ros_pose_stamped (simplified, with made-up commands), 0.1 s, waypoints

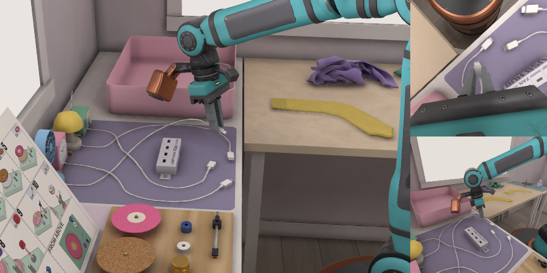R 360 -428 60, -16 19 -97, 76 65 0, 15. Base. Camera 811 813 727, -28 -84 -47, -95 31 2
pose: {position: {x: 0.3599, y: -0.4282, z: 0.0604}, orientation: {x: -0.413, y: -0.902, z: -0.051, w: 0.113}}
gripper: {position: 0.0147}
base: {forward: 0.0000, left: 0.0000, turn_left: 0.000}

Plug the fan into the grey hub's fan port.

pose: {position: {x: 0.3752, y: -0.4148, z: 0.0897}, orientation: {x: -0.346, y: -0.937, z: 0.013, w: -0.037}}
gripper: {position: 0.0005}
base: {forward: 0.0001, left: 0.0000, turn_left: 0.000}
